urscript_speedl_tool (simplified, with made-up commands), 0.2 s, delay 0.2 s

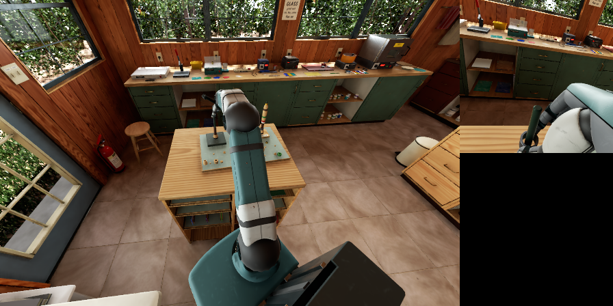R -96 503 837, -45 88 18, 37 0 93, 11, tips 15 28 125, 15 63 125, 7 45 65. Base. Camera 723, 0 71 70, 100 0 0

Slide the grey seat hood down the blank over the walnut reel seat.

speedl(in_tool([-0.068, 0.001, 0.118, 0.00, 0.00, 0.00]), a=5)
rq_move(255)
set_thumb([0.000, 0.000, 0.000])
set_index([0.000, 0.000, 0.000])
set_middle([0.000, 0.000, 0.000])
set_base([0.000, 0.000, 0.00])
